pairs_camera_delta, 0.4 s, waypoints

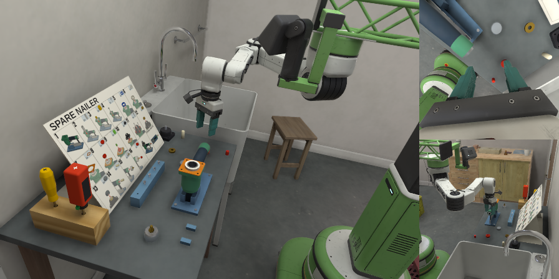R -14 -42 996, -12 85 52, -67 -46 59, 57. Base. Camera 657, 11 -85 -52

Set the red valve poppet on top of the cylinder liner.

position x=+8 y=-2 z=+86 rotation rx=-1.5 ry=+13.7 rz=+8.2 grip=-6 | base forward=+0 left=+0 turn_left=+0.0
